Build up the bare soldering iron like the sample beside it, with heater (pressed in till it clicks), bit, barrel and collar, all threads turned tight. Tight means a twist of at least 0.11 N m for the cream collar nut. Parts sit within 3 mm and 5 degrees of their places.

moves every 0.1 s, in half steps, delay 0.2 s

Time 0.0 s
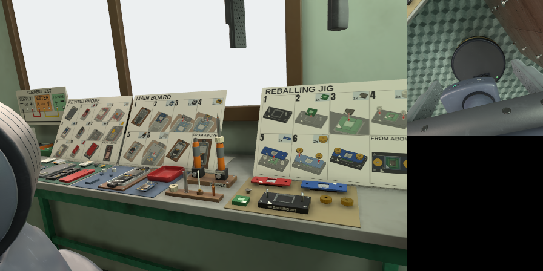C512 R521492326500600500566500425110e447422287

hold
B504503500
B514511500
B526520500
B531524500
B527520500
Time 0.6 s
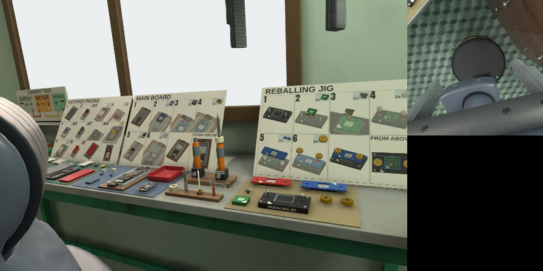C512 R522492332500600501566500425110e449422294

B516512500
hold
R499498493
hold
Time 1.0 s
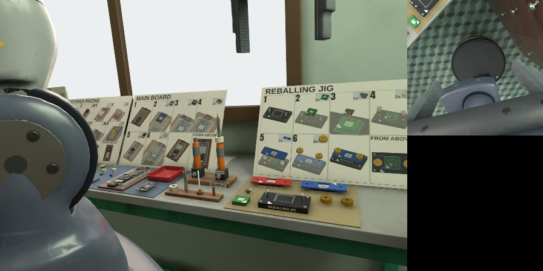C512 R525492343500600500566500425110e451422304

hold
R500502503500500500460
R493508516500498500460
R486518534500494500460
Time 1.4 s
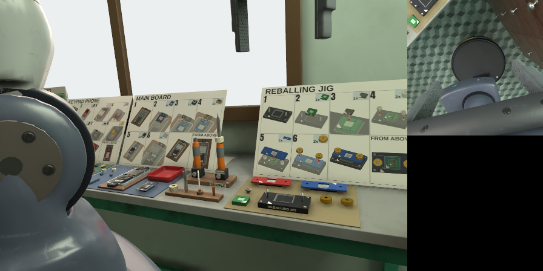C512 R524492342500600500566500425106e451422304

R476530555500492500460
R470538572500490500460
R466542582500488500460
R464546586501486501460
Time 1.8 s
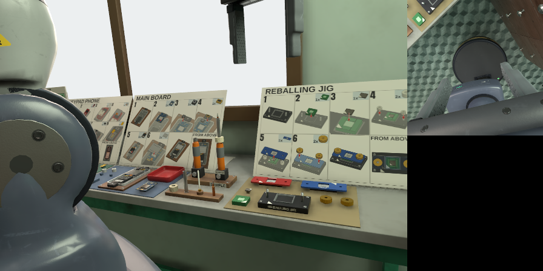C512 R520498354500600500570500428070e454421304

R463546588503486500460
R463546590503488500468
R463546590501488501500
R463546588501488501500
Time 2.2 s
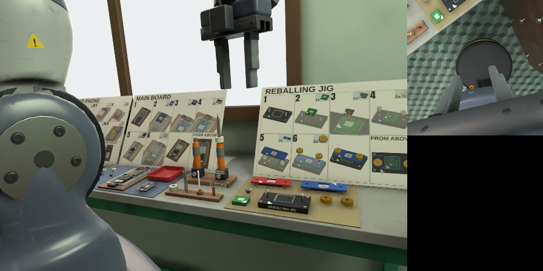C512 R512508373500600500576500435034e462421311

R463546588501486499500
R463546588501486499500
R463546588501488501500
R463546588501488501500
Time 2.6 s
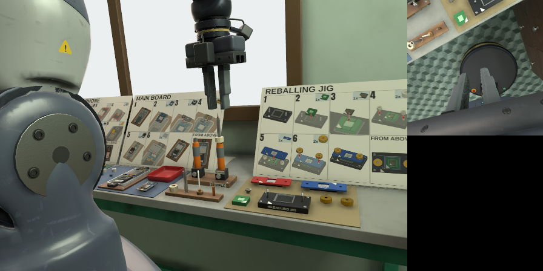C512 R504518392501600499582499443020e468423325

R466548588503486500500
R466552585503486500500
R469562576501490501500
R472574565501490501500
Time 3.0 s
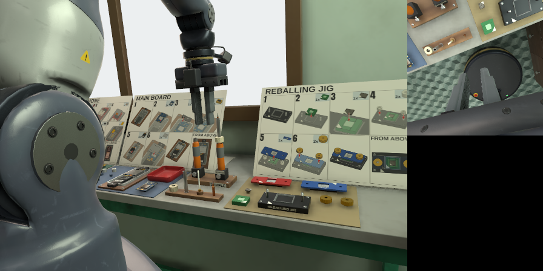C512 R496529410500600499587499451020e471429342

R481582544
R489582528503496500500
R496564513
R499542504
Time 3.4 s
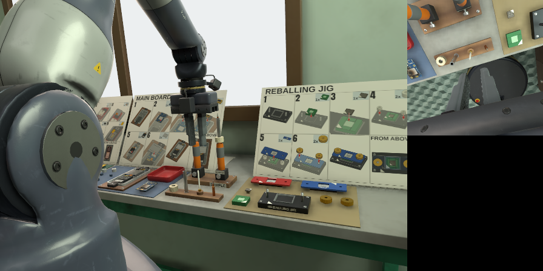C512 R492544421500600499590500455020e473435354

R501518499
R500506497500500500500
hold
hold
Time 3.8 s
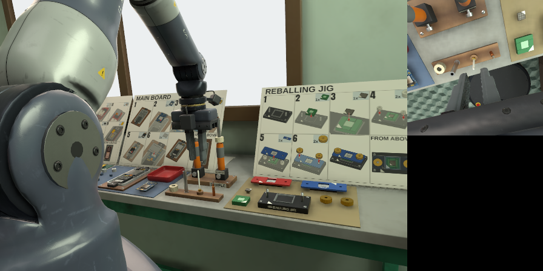C512 R492552422500600500590500456020e474439360

hold
hold
R501496496
hold
R501496496
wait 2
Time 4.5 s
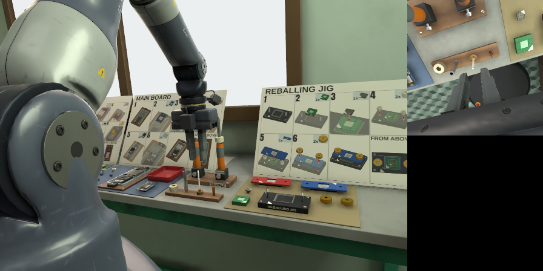C512 R492552422500600500590500456020e474439360

hold
R499516499
R496532501
R496542501
R496546499
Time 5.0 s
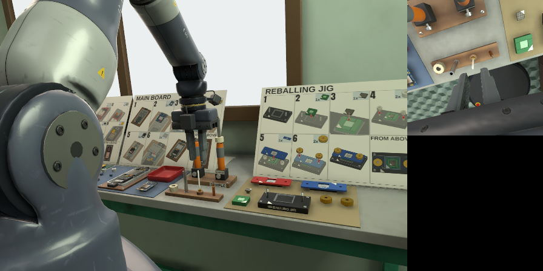C512 R491554422500600500590500456020e474440362

R499546499
R499546499
R500540497
R500530497
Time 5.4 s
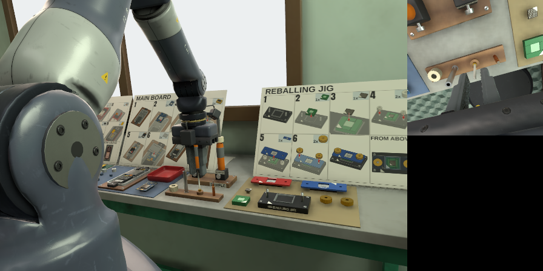C512 R491564423500600500590500456020e475445367

R500516497
R500504497
hold
R500498497500500500480
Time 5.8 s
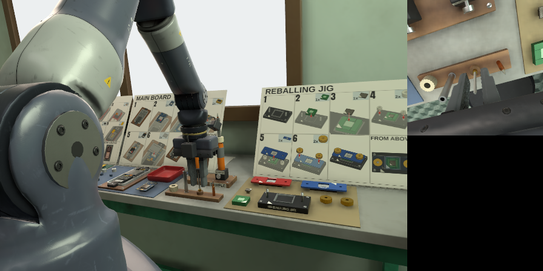C512 R491570422500600500590500456020e476447369

hold
hold
hold
R501496499
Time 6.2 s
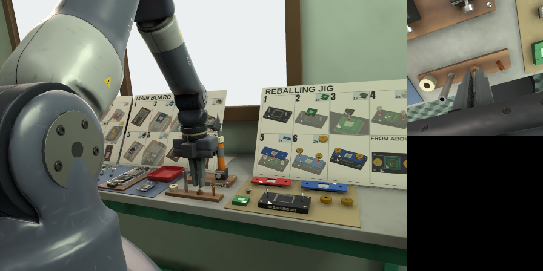C512 R491570422500600500590500456004e476447369

R501482499
R500462497
R500436500
R500418500
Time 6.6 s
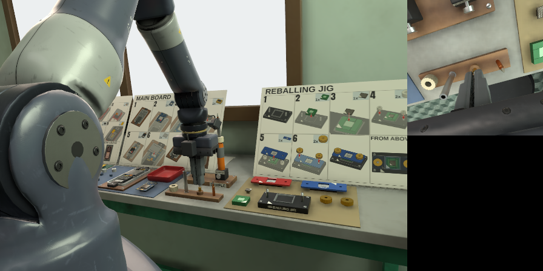C512 R491566422500600500590500456003e476445367

R500404508
R499400521
R497410540
R496422558
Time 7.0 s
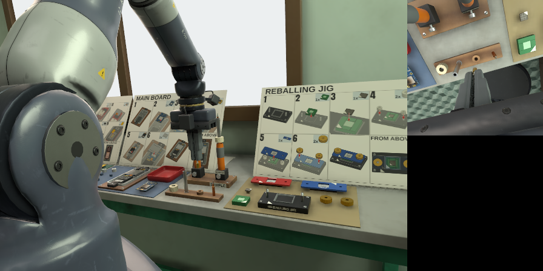C512 R491546425500600500590500456003e473438359

R495444578
R494462590
R494484590
R494498582
